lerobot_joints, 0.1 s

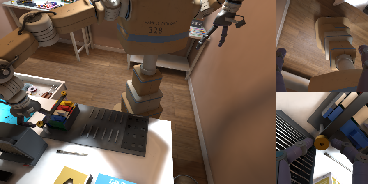R joints 52 74 -62 43 -76 0 -44, 259 -684 123, -1 0 -100, -19 98 0, 31, tips 0 -24 146, 0 24 146. L joints 143 20 -103 119 -69 45 -77, 281 144 438, 0 0 -100, 0 -100 0, 126, tips 0 75 146, 0 -74 147. Torso joints 570. Base. Camera 682 -431 689, -61 33 -72, 38 92 11
{"right_j1.pos": 52.2, "right_j2.pos": 73.7, "right_j3.pos": -62.2, "right_j4.pos": 42.9, "right_j5.pos": -76.4, "right_j6.pos": -0.2, "right_j7.pos": -44.1, "right_grip.pos": 25, "right_thumb_x.pos": 0.0, "right_thumb_y.pos": -24.0, "right_thumb_z.pos": 145.8, "right_index_x.pos": 0.0, "right_index_y.pos": 23.6, "right_index_z.pos": 146.4, "left_j1.pos": 143.0, "left_j2.pos": 19.8, "left_j3.pos": -103.1, "left_j4.pos": 119.3, "left_j5.pos": -68.6, "left_j6.pos": 45.4, "left_j7.pos": -77.5, "left_grip.pos": 100, "left_thumb_x.pos": 0.0, "left_thumb_y.pos": 74.6, "left_thumb_z.pos": 146.0, "left_index_x.pos": 0.0, "left_index_y.pos": -74.0, "left_index_z.pos": 146.6, "t1.pos": 569.9, "forward.pos": 0.0, "left.pos": 0.0, "turn_left.pos": 0.0}

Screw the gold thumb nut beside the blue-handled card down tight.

{"right_j1.pos": 52.4, "right_j2.pos": 73.4, "right_j3.pos": -62.1, "right_j4.pos": 42.0, "right_j5.pos": -76.7, "right_j6.pos": -0.3, "right_j7.pos": -43.3, "right_grip.pos": 18, "right_thumb_x.pos": 0.0, "right_thumb_y.pos": -20.0, "right_thumb_z.pos": 145.8, "right_index_x.pos": 0.0, "right_index_y.pos": 18.6, "right_index_z.pos": 146.4, "left_j1.pos": 143.0, "left_j2.pos": 19.8, "left_j3.pos": -103.1, "left_j4.pos": 119.2, "left_j5.pos": -68.6, "left_j6.pos": 45.4, "left_j7.pos": -77.5, "left_grip.pos": 100, "left_thumb_x.pos": 0.0, "left_thumb_y.pos": 74.6, "left_thumb_z.pos": 146.0, "left_index_x.pos": 0.0, "left_index_y.pos": -74.0, "left_index_z.pos": 146.6, "t1.pos": 569.9, "forward.pos": 0.1, "left.pos": 0.0, "turn_left.pos": 0.0}
